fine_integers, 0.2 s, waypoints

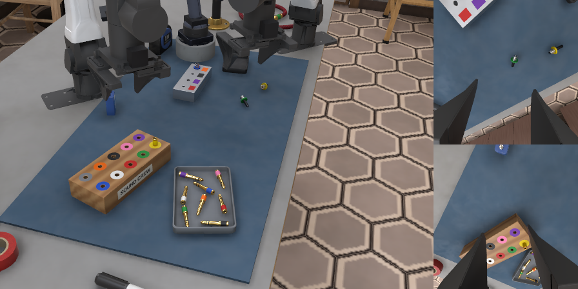R 272 -298 113, 5 -3 -100, -4 100 -3, 58. L 266 -30 109, 5 -3 -100, 8 100 -3, 75. Camera 1022 -548 583, -68 42 -60, 50 87 4
27154,-29790,11296,-707,30908,-445,5850,26563,-3050,10943,1236,30868,-443,7500

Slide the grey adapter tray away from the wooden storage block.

30867,-29785,10829,303,30537,-614,5049,26420,-2271,10410,2996,30438,-885,7500
